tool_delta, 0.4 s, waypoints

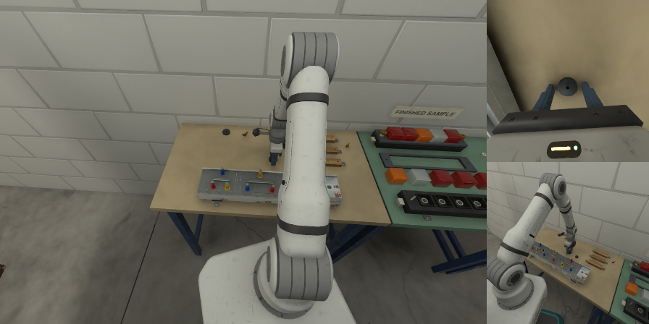R 137 730 604, 0 100 -1, 7 1 100, 55. Base. Head -15 52. Camera 747, 0 78 62, 100 0 0

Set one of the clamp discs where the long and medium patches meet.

R500500503500500500460 B500500500 E500500
